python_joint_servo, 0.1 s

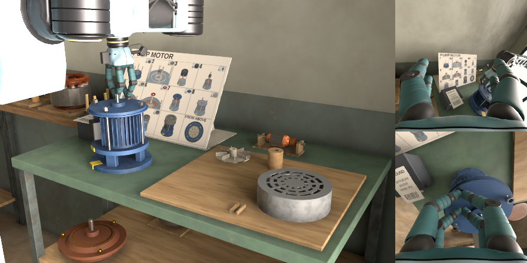R joints 85 8 -90 84 -95 89 4, 448 40 189, 1 -1 -100, -32 -95 0, 0, tips 19 -6 130, 19 7 130, -19 5 131, -19 -5 130. L joints -1 22 55 127 -81 85 -108, 411 367 404, 80 -60 -7, -55 -77 31, 112, tips 19 66 131, 19 -66 131, -19 -66 131, -19 66 131. Torso joints 773. Base. Camera -441 -784 472, 80 51 -32, 54 -84 -1
right.servo_j([1.492, 0.145, -1.576, 1.471, -1.656, 1.549, 0.078])
right.gripper.move(0.000)
right.move_thumb(0.019, -0.006, 0.130)
right.move_index(0.019, 0.007, 0.130)
right.move_middle(-0.019, 0.005, 0.131)
right.move_ring(-0.019, -0.005, 0.130)
left.servo_j([-0.021, 0.379, 0.963, 2.218, -1.421, 1.482, -1.887])
left.gripper.move(0.112)
left.move_thumb(0.019, 0.066, 0.131)
left.move_index(0.019, -0.066, 0.131)
left.move_middle(-0.019, -0.066, 0.131)
left.move_ring(-0.019, 0.066, 0.131)
torso.move(0.773)
base.move(0.000, 0.000, 0.000)

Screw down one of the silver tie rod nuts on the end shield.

right.servo_j([1.474, 0.100, -1.563, 1.397, -1.666, 1.553, 0.693])
right.move_thumb(0.019, 0.007, 0.124)
right.move_index(0.019, -0.014, 0.118)
right.move_middle(-0.019, -0.015, 0.119)
right.move_ring(-0.019, 0.016, 0.118)
left.servo_j([-0.020, 0.380, 0.962, 2.217, -1.421, 1.481, -1.887])
